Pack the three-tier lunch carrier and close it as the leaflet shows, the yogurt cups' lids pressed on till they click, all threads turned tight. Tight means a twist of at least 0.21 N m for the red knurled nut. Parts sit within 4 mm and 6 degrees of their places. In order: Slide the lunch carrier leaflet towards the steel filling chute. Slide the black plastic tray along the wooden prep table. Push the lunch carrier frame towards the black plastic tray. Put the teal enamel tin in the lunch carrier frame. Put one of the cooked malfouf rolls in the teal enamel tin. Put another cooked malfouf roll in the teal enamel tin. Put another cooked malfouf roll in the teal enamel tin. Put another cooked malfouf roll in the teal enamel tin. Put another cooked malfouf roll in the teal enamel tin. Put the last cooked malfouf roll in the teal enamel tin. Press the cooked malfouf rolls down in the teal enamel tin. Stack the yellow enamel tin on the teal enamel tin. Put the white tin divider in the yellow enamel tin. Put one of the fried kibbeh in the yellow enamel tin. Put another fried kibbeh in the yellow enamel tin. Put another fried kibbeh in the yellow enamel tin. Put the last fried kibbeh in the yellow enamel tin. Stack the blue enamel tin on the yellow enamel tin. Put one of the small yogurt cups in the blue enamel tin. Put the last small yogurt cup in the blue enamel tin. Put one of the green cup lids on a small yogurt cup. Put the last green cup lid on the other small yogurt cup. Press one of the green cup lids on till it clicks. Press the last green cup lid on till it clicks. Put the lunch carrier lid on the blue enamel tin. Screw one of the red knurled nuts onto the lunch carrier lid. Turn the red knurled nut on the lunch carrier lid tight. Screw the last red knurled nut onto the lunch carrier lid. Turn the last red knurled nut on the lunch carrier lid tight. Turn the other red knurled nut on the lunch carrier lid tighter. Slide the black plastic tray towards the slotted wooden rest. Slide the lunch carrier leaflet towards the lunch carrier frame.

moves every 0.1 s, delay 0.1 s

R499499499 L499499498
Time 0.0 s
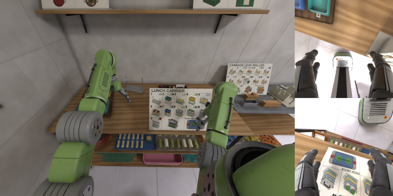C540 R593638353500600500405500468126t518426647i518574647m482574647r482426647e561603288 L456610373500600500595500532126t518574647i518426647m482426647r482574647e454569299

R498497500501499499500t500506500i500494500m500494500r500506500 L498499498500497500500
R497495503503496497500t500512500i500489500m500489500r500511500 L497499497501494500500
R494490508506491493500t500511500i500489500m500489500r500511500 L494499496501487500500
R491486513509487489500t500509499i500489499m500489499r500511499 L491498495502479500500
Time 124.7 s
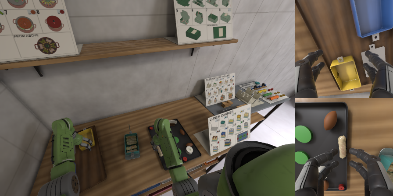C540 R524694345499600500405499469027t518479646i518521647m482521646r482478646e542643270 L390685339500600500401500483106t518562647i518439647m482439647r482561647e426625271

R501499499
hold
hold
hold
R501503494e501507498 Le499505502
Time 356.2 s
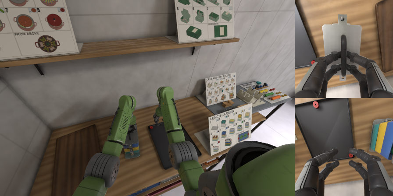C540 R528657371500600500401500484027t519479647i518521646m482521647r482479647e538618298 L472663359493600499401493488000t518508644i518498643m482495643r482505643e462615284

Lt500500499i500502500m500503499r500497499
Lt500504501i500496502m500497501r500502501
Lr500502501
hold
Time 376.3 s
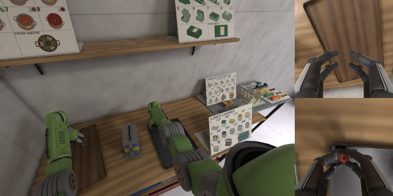C540 R516703391500600500591500541000t519493646i518505647m482510646r482492647e531614320 L389672339500600500401500484027t518521647i518479647m482478647r482522647e426620271

Rt500505498i500491496m500491497r500509496
Rm500490496r500510496
Rt500506498i500490496
R501499498r500510496
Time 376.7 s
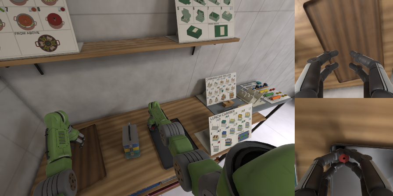C540 R516703391500600500591500541000t519493646i518505646m482509646r482493646e531614320 L389672339500600500401500484027t518521647i518479647m482478647r482522647e426620271

R501494498t500505498i500492496m500493497r500508497
R501487498
R500474499
R499464498500499500500
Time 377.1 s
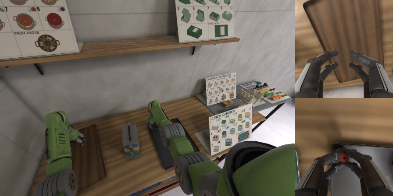C540 R516698391500600500591500540000t519493646i518505646m482508646r482494646e532613318 L389672338500600500401500484027t518521647i518479647m482478647r482522647e426620271

R492457495500496500500i500490495m500492496r500509496
R484455492500493500500t500505497
R477455490500491500500
R473457489499490499500
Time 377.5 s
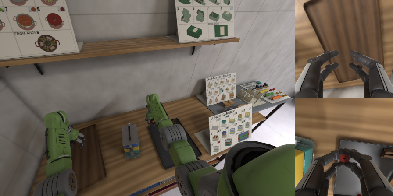C540 R511682389499600501588500547000t519493646i518505646m482508645r482494646e531611314 L389672339500600500401500484027t518521647i518479647m482478647r482522647e426620271

R471457488499489499500
R471458488499488500500
R471460488499488500500e486484500
R469461487499488500500e484485501 Le499497502
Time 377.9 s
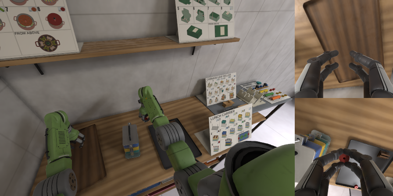C540 R499664385500600501579500561000t519493646i518505646m482508645r482494646e526604311 L389672339500600500401500484027t518521647i518479647m482478647r482522647e426620271

R463471484499488500500
R458483483499488500500
R459493483499489500500
R465497485500491500500 L500499499
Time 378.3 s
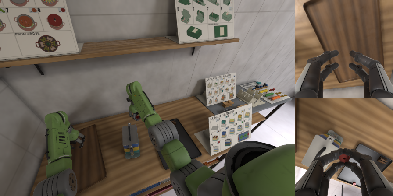C540 R482654379500600500567500574000t519493646i518505646m482508645r482494646e518599310 L389672339500600500401500484027t518521647i518479647m482478647r482522647e426620271

R476499489500494500500
R486499493500496500500
R494499496500498501500i500491496
hold
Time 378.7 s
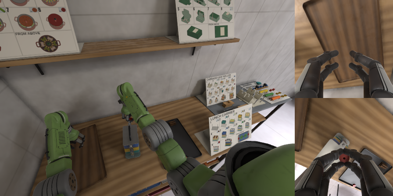C540 R472654375501600500560499580000t519493646i518505646m482508645r482494646e513598309 L389672339500600500401500484027t518521647i518479647m482478647r482522647e426620271

hold
hold
hold
R496499503
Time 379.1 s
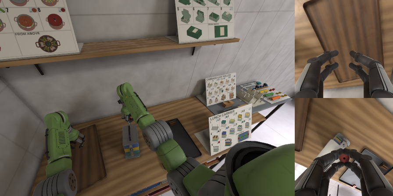C540 R472654375500600500561500580000t519493646i518505646m482508645r482494646e513598309 L389672339500600500401500484027t518521647i518479647m482478647r482522647e426620271

R492500506
R492507505
R496514503
R499519501
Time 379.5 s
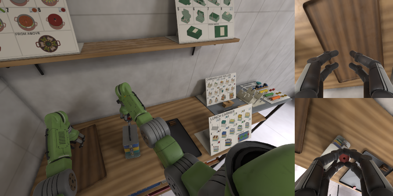C540 R469656377500600500561500580000t519493646i518505646m482508645r482494646e511597311 L389672339500600500401500484027t518521647i518479647m482478647r482522647e426620271

R501519499
R502515498
R502509498
R501504498
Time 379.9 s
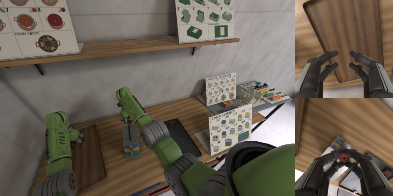C540 R469664378500600500561500580000t519493646i518505646m482508645r482494646e510600312 L389672338500600500401500484027t518521647i518479647m482478647r482522647e426620271

hold
hold
R502502499
hold
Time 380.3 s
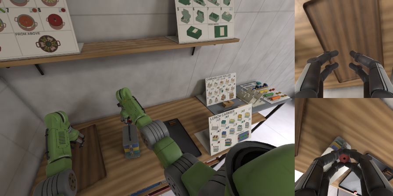C540 R469664378500600500561500579000t519493646i518505646m482508645r482495646e510601312 L389672339500600500401500484027t518521647i518479647m482478647r482522647e426620271

hold
R501501499
Rt500502499i500496498m500498499r500503499
R501500499
Rt500502499
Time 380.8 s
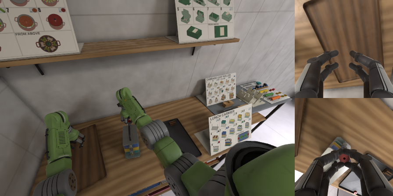C540 R469664378500600500561500579000t519493646i518505646m482508645r482495646e510601312 L389672339500600500401500484027t518521647i518479647m482478647r482522647e426620271

R501500498
Ri500496498
R502500497
R503500498
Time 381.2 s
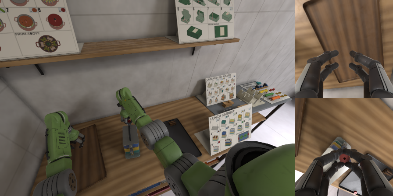C540 R468664378500600500561500580000t519492646i518505646m482509645r482495646e510601312 L389672339500600500401500484027t518521647i518479647m482478647r482522647e426620271

Rt500502499
R502500500
hold
R501499500
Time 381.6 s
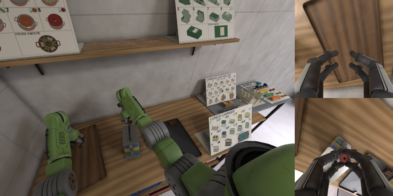C540 R469664378500600500561500580000t519492646i518505646m482509645r482494646e510601312 L389672339500600500401500484027t518521647i518479647m482478647r482522647e426620271

R500499500
hold
R501500499
R501501499
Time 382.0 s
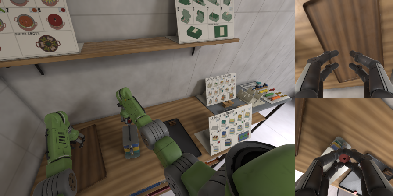C540 R469664378500600500561500580000t519492646i518505646m482509645r482494646e510601312 L389672339500600500401500484027t518521647i518479647m482478647r482522647e426620271

R501501499
hold
hold
R501501499
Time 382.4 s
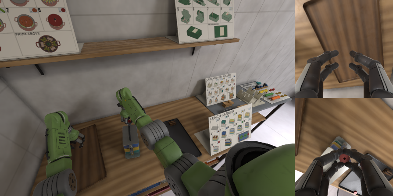C540 R469664378500600500561500580000t519492646i518505646m482509645r482495646e510601312 L389672339500600500401500484027t518521647i518479647m482478647r482522647e426620271

hold
hold
R500500500
R500499500
hold
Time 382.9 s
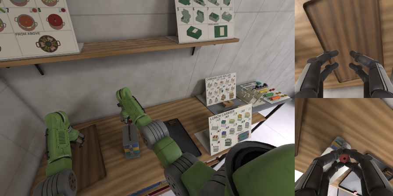C540 R469664378500600500561500580000t519492646i518505646m482509645r482495646e510601312 L389672339500600500401500484027t518521647i518479647m482478647r482522647e426620271

R499499500
R499499499
R500499498
R500499498
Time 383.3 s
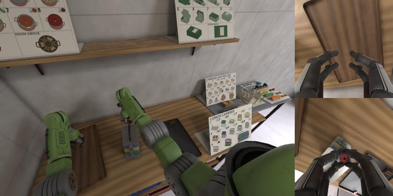C540 R468664378500600500561500579000t519492646i518505646m482509645r482495646e510601312 L389672339500600500401500484027t518521647i518479647m482478647r482522647e426620271

R501499497
hold
R502500498
R503500499
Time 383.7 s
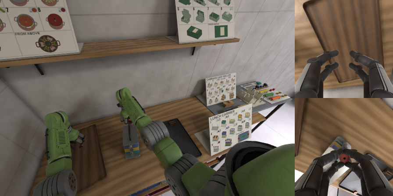C540 R469664377500600500561500580000t519492646i518505646m482509645r482494646e510601311 L389672339500600500401500484027t518521647i518479647m482478647r482522647e426620271

hold
R503499500
hold
R502499500
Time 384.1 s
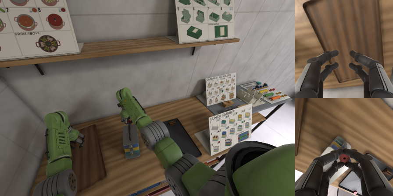C540 R469664377500600500561500580000t519492646i518505646m482509645r482494646e511601311 L389672339500600500401500484027t518521647i518479647m482478647r482522647e426620271

R501499501
hold
R500499501
hold
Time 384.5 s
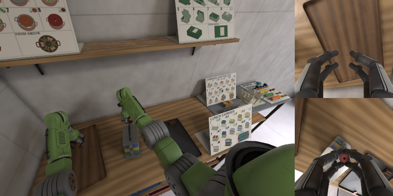C540 R469664378500600500561500580000t519492646i518505646m482509645r482494646e510601312 L389672339500600500401500484027t518521647i518479647m482478647r482522647e426620271

R499499499
R499500498
R500500497
R502501497
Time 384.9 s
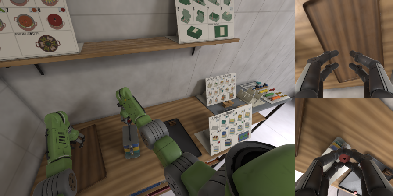C540 R468664378500600500561500580000t519492646i518505646m482509645r482494646e510601312 L389672339500600500401500484027t518521647i518479647m482478647r482522647e426620271

hold
R503501498
hold
R502501498
